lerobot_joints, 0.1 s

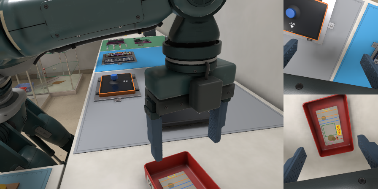R joints 98 71 -90 60 -91 98 -109, 455 -592 979, 0 1 -100, 99 14 0, 90. L joints 109 34 -84 105 -70 102 -106, 402 111 1078, 0 0 -100, 0 100 0, 110. Torso joints 351. Base. Camera 346 -825 1179, 17 89 -42, 98 -21 -6
{"right_j1.pos": 98.4, "right_j2.pos": 71.2, "right_j3.pos": -89.8, "right_j4.pos": 60.0, "right_j5.pos": -91.3, "right_j6.pos": 98.4, "right_j7.pos": -109.2, "right_grip.pos": 82, "left_j1.pos": 109.5, "left_j2.pos": 34.1, "left_j3.pos": -83.9, "left_j4.pos": 104.8, "left_j5.pos": -69.7, "left_j6.pos": 101.8, "left_j7.pos": -106.2, "left_grip.pos": 100, "t1.pos": 351.0, "forward.pos": 0.0, "left.pos": 0.0, "turn_left.pos": 0.0}

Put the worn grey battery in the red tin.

{"done": true}
